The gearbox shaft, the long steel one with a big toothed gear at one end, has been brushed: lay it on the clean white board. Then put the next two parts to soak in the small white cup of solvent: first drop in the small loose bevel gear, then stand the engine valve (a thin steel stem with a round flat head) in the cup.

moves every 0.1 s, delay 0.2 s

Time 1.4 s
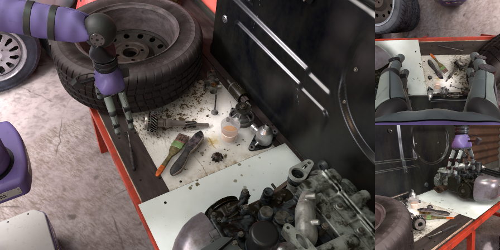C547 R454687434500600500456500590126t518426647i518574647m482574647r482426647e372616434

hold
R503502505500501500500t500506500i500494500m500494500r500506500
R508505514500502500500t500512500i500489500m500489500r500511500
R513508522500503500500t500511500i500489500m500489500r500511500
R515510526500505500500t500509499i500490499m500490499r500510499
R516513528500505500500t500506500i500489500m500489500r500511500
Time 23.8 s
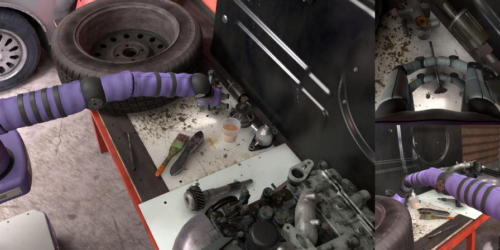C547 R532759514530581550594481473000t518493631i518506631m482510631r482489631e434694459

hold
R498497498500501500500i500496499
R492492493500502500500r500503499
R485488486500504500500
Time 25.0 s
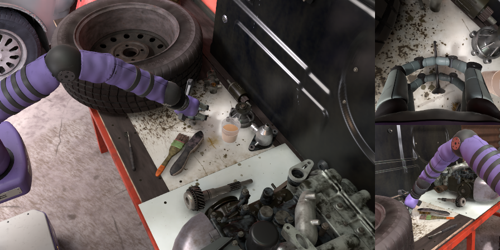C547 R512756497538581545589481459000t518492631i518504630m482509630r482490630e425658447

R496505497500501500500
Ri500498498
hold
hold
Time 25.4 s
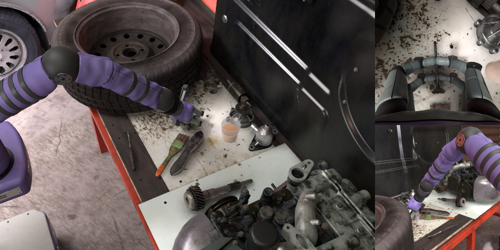C547 R509759494539581544588481456000t518491631i518504630m482509630r482490630e424656443

R500500500
Rt500498500i500503500m500500499r500500499
Rt500491501i500511501m500507500r500494500
R500500500t500487500i500516500m500511500r500490500
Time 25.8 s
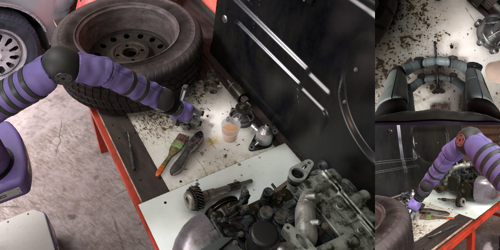C547 R509759494539581544588481457000t518492630i518505630m482509630r482490630e424656444

Rt500490500i500514500m500511500r500490500
Ri500508500
Rm500503500r500495501
Rr500496501
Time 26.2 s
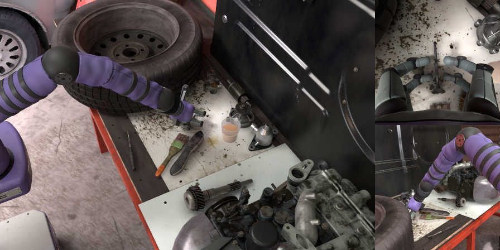C547 R509759494539581544588481457025t518479631i518520630m482519630r482482630e424656444

R500500501t500501500
R501501502497501502500
R501502504493501504500r500497502
R502502507489501505500
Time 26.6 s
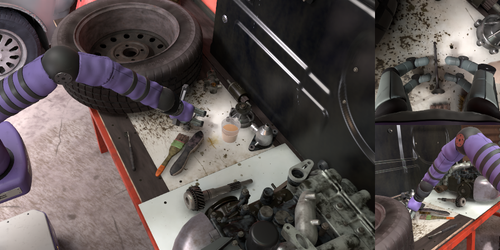C547 R509759494539581543588481457026t518479631i518521630m482521630r482479630e424656444

R504502507487502507500
R504502509485502508500
R504502509483502508500
R504502510484502507500r500499501
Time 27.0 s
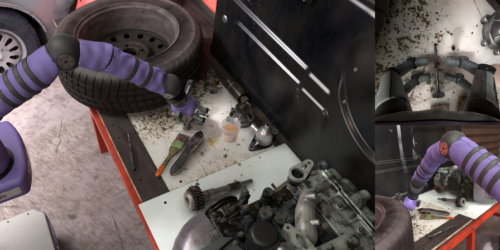C547 R510760497531591528589483458026t518479631i518521630m482521630r482478631e422659460

R504502509485502507500r500501500
R504501507487502506500
R503501506488502505500r500502499
R502501505491502505500
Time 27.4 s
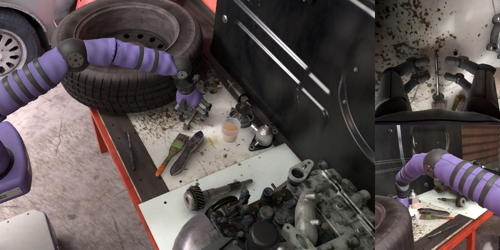C547 R512761500520598505590484460026t518479631i518521630m482521630r482477631e422672475

R502502504493501504500
R501501501
hold
R499499500500500500500
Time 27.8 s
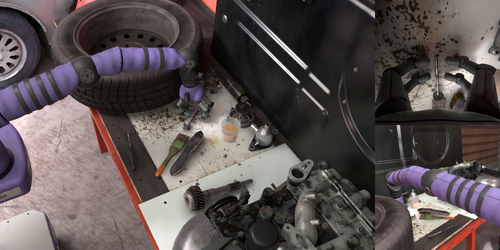C547 R512762502514599492590484460026t518479631i518521630m482521630r482479631e426689477

R500500500
hold
hold
R500501500t500502500i500497500m500498500r500503500
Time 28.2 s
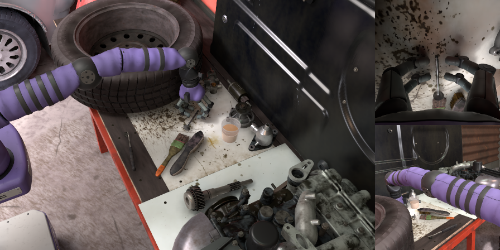C547 R512761502514599492590484460026t518479631i518521630m482521630r482479631e427691477

R500502499t500505500i500495500m500495500r500505500
R500503499r500505500
R500502500500501501500t500503500i500495500m500495500r500505500
Rt500502500i500495500m500495500r500505500
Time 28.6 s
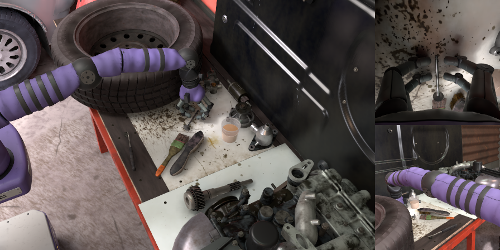C547 R512762501514599492590484460021t518482631i518519630m482519630r482481631e427691477

Rt500502500i500495500m500495500r500505500
Rt500502501i500495500m500495500r500505500
Rt500503501i500495500m500495500r500505500
Rt500503501i500495500m500495500r500505500
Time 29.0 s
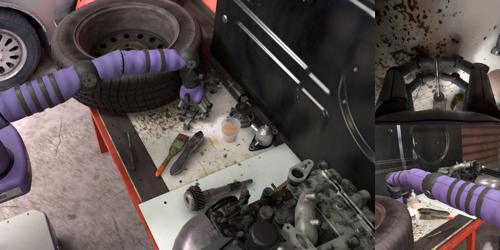C547 R512762501513599492590485459010t518486630i518513630m482512630r482488631e427693476

Rt500504500i500495500m500495500r500505500
Rt500504500i500495500m500501500r500500499
Rt500504500i500499500r500500499
Rt500501499i500498498m500496498r500504498
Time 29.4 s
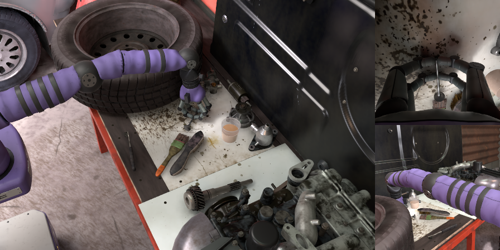C547 R512762501513599492590485459001t518490631i518507631m482509631r482491632e427693476

Rt500502497i500494496m500492496r500508496
Rt500502498r500507497
hold
R500499500t500503498i500493496m500493497r500507497
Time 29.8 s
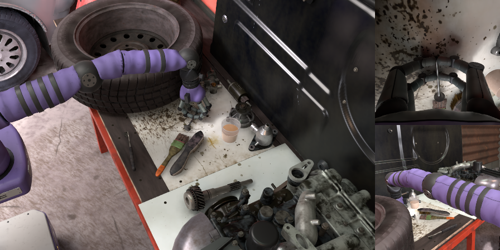C547 R512762501513599492590485459000t518491630i518507630m482509630r482492630e427693476

R500491500
R500480499501500499500t500504497i500492495m500492496r500509496
R501468498504500498500
R502461497507500497500
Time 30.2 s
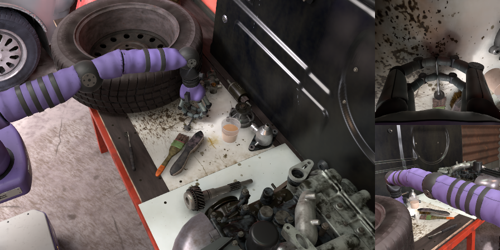C547 R512760501513599492590485459000t518491630i518507630m482508631r482492631e427693476

R505465494511501494500
R505474493514501492500
R505478492515501491500
R506479492516502491500
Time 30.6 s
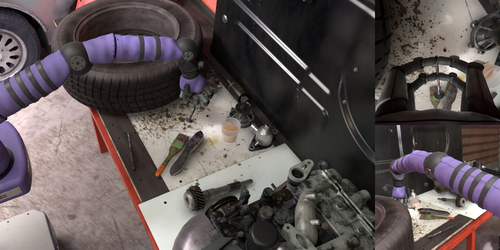C547 R514745500520598505588484456000t518491630i518507630m482508631r482492631e424675474

R506479492517502491500
R506479492516501491500
R506478492516501491500
R507479492516502491500
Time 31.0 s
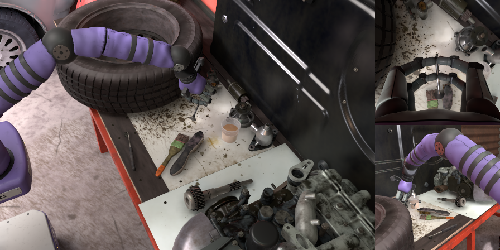C547 R517736497534590528585484450000t518491630i518507630m482508631r482492631e419657465

R508481491517502491500
R507482492517501491500
R509485490516501491500
R510488490516501491500e506502456
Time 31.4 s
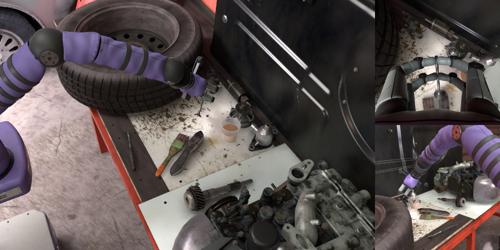C547 R521727494546575547581485444000t518491630i518507630m482508631r482492631e417647451

R512491488517501491500e509510452
R513494487517501490500
R515497485516501490500
R517499484516501491500
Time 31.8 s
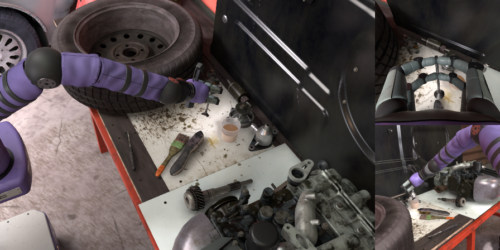C547 R526721490557554562578488439000t518491630i518507630m482508631r482492631e419648431

R518500485517501491500
R517501484517501490500
R516501485515501490500
R515500487514501492500
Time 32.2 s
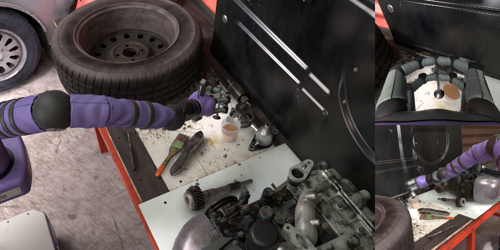C547 R533720483564529571576494435000t518491630i518507630m482508631r482492631e425662410

R513501489513501493500
R511501490511501494500
R508501493508501495500
R506500495506501496500
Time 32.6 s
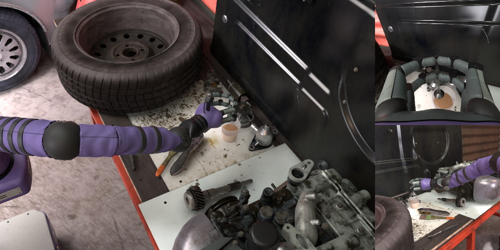C547 R540720477567506574574498432000t518491630i518507630m482508631r482492631e429679401

hold
R501500499501500499500t500504498i500491494m500492495r500509495
hold
hold
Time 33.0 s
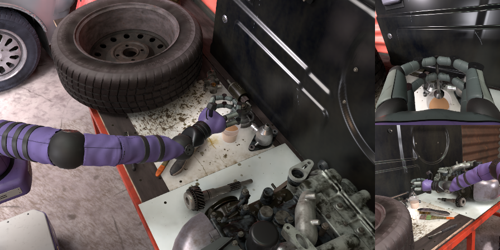C547 R542720476568497573573500432000t518491630i518507630m482508631r482492631e430686400

R498509500
R497518499
R498523498
R498522499
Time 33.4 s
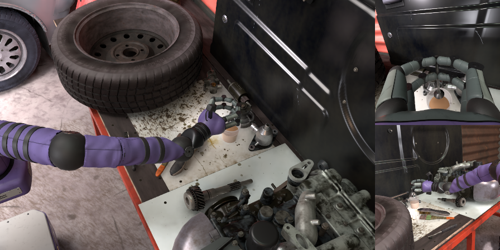C547 R542723475568497573573500432000t518491630i518507630m482508631r482492631e431687400

R499520500
R500517500
R500513500
R500508500
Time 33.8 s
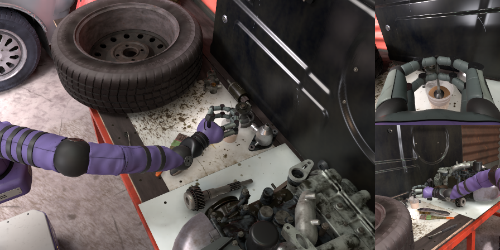C547 R541732475568497573573500432000t518491630i518507630m482508631r482492631e432694399

R500503500
R499501500
hold
hold
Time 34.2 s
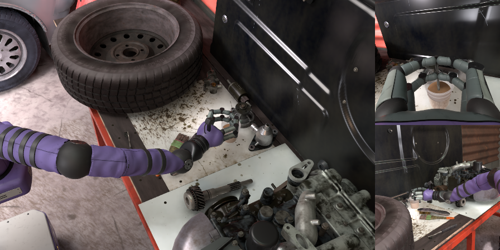C547 R541736475568497573573500432000t518491630i518507630m482508631r482492631e432697400

Rt500503498i500493495m500494496r500507496
R500500500t500501500i500498499m500498499r500502499
Rt500499500i500501500m500501500r500499500
R500501500t500498500m500501500
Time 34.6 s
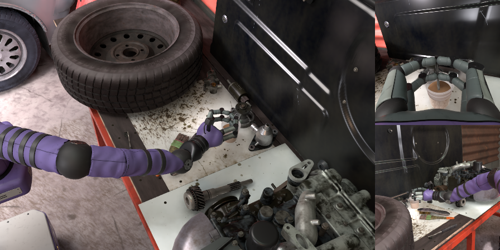C547 R541736475568497573573500432000t518490630i518507630m482508631r482492631e432697400

R500501499t500498500i500502500m500502500r500498500
R498500498t500497500i500505500m500504500r500496500
R493497493t500493500i500509500m500508500r500491500
R488493486t500488501i500513500m500512500r500487500
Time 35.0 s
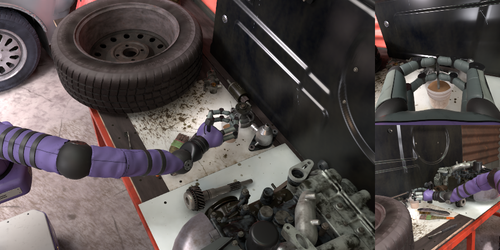C547 R541736475568497573573500432004t518488630i518508631m482510631r482490631e432697400

R482485480t500485500i500516500m500516500r500484499
R479478478t500484504i500518503m500518503r500483502
R480471480t500485509i500517508m500517508r500484508
R484468484t500492506r500489507
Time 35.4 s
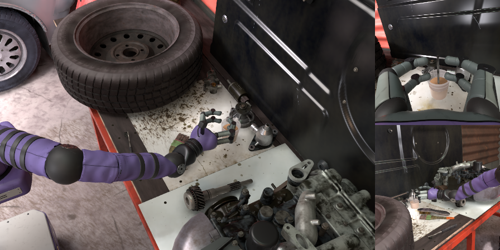C547 R535732468568497573573500432034t518474631i518524631m482524631r482475631e429692393

R488469487
R490473489
R492479491
R493484493
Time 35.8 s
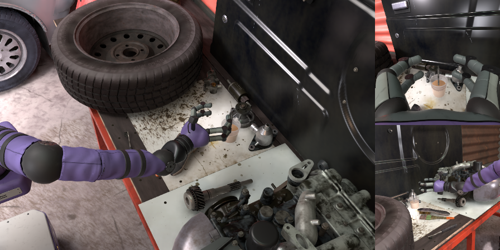C547 R528718461568497573573500432059t518463638i518538638m482538639r482462638e421679385

R496491497t500499500
Rt500499501
hold
hold
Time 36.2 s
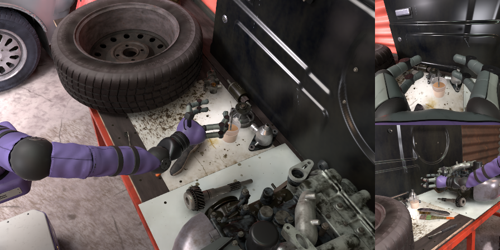C547 R526713459568497573573500432059t518463638i518538638m482538639r482462638e417673383

hold
hold
hold
hold
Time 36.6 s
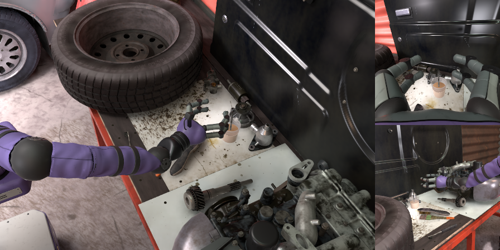C547 R526713459568497573573500432060t518462639i518538638m482538639r482462638e417673383

hold
hold
hold
hold
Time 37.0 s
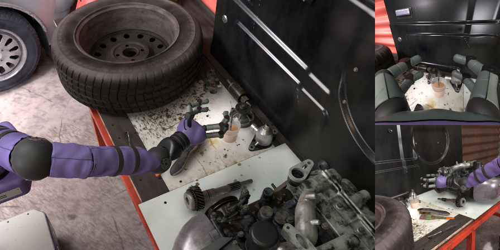C547 R526713459568497573573500432060t518462639i518538638m482538639r482462638e417673383

hold
hold
hold
hold
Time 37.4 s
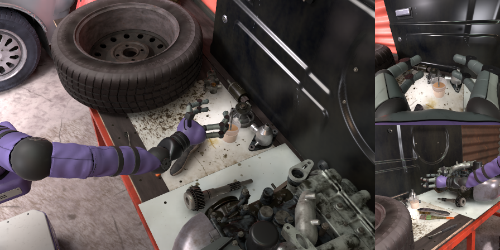C547 R526713459568497573573500432060t518462639i518538638m482538639r482462638e417673383

hold
hold
hold
hold
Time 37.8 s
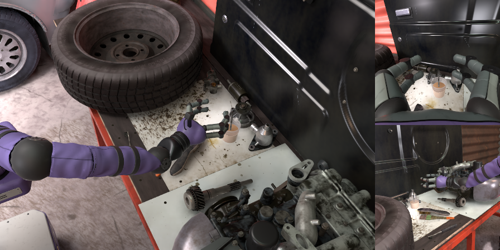C547 R526713459568497573573500432060t518462639i518538638m482538639r482462638e417673383

done
